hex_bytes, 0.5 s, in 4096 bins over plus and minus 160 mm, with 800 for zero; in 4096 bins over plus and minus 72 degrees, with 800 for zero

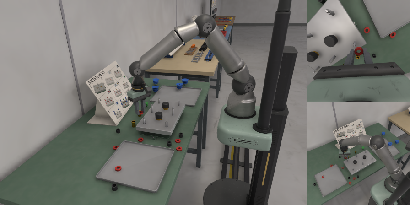R -97 561 1065, -1 100 0, -76 -1 -66, 26. Base. Camera 700, -2 44 90, 100 5 0

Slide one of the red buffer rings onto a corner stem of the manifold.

83E75E850800800800FF2800800800
